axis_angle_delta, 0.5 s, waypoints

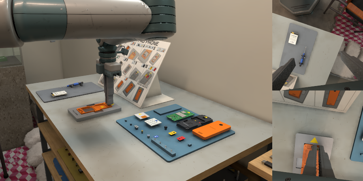R 554 -264 40, 0 0 -100, -46 -89 0, 7. L 612 167 259, 0 0 -100, 0 100 0, 128. Base. Camera -183 -810 402, 82 47 -33, 50 -87 0

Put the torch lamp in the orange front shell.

right position: 0.0 0.0 -0.7; gripper: 0.7
left position: 0.0 0.0 0.0; rotation: -0.30 -0.95 -0.02 0.1
base: 0.0 0.0 0.0
